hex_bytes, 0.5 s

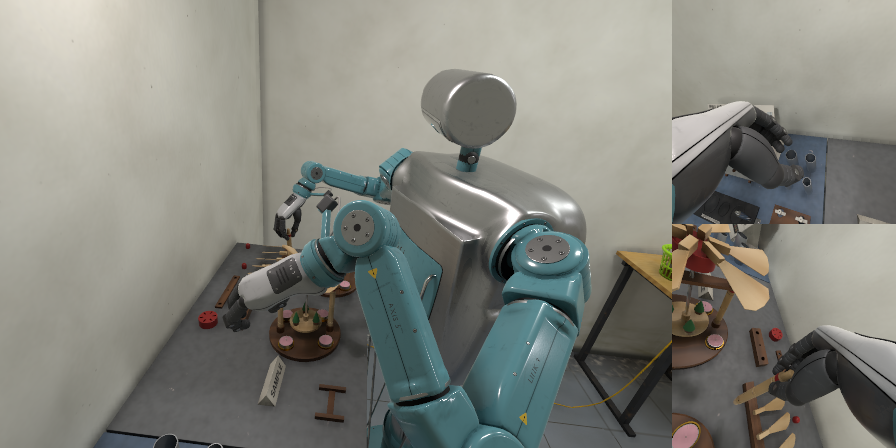R -115 551 1017, 3 100 4, -78 5 -62, 9, tips 15 35 124, 22 59 125, 4 58 125. L -91 356 410, -25 88 40, 85 0 53, 31, tips 15 -23 125, 22 -69 125, 4 -70 125. Base. Camera 784, 3 44 90, 100 -7 0

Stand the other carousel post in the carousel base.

6042A48537D27DFAD5FFF800800800800800800800800800800800800800800800AAE800800800800800800800800800800800800
